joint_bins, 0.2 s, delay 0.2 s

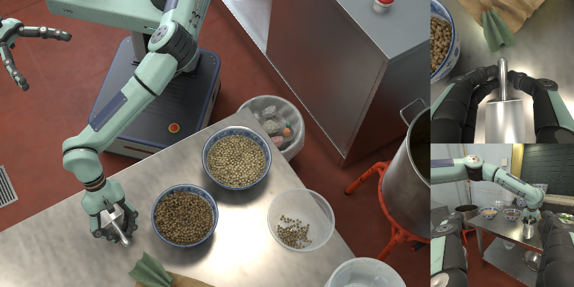R joints 22 27 2 134 58 80 -97, 492 -87 294, 31 95 -7, 95 -31 -3, 152, tips 0 -92 177, 15 90 178, -15 90 178. L joints 7 72 30 60 113 -77 32, 841 223 54, 35 37 -86, 77 -63 4, 13, tips 0 20 176, 15 -16 178, -15 -14 178. Torso joints 534. Camera 1273 612 1547, -45 -12 -88, -26 97 0

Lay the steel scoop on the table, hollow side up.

128 128 128 128 128 128 128 255 128 128 128 128 128 128 128 128 128 128 129 127 128 127 129 128 0 128 128 128 128 128 128 128 128 128 128
